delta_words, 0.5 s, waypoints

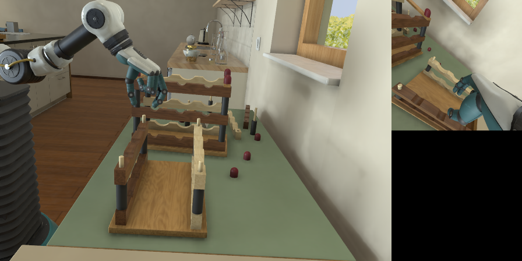R -119 196 794, -1 100 0, 100 1 3, 39, tips 15 20 125, 24 73 125, 7 74 126, -10 40 66, -22 39 60. Base. Camera 455, 2 32 95, 100 -7 0

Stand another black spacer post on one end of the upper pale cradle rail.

R right 14 up 91 away 25 ccw 2 open 1t500500500i500500500m500501500r500500500l500500500 B500500501
